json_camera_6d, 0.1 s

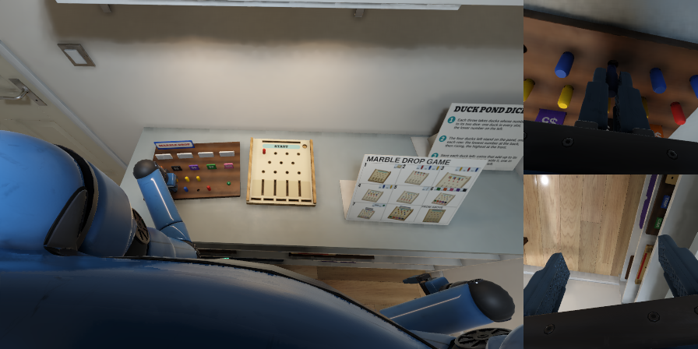R 479 376 647, 0 50 87, -31 -83 47, 94. L -381 55 915, -1 31 95, -100 5 -3, 12. Base. Camera 876, 0 -50 -87
{"right": {"position": [0.479, 0.376, 0.647], "rotation": [-0.952, 0.264, -0.154, -0.305, -0.826, 0.474], "gripper": 0.094}, "left": {"position": [-0.381, 0.055, 0.915], "rotation": [0.055, 0.951, -0.304, -0.998, 0.049, -0.028], "gripper": 0.012}, "base": [0.000, 0.000, 0.000]}

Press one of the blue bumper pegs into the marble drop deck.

{"right": {"position": [0.479, 0.377, 0.647], "rotation": [-0.952, 0.264, -0.154, -0.305, -0.826, 0.474], "gripper": 0.094}, "left": {"position": [-0.358, 0.033, 0.895], "rotation": [0.051, 0.950, -0.309, -0.999, 0.046, -0.025], "gripper": 0.000}, "base": [0.000, 0.000, 0.000]}
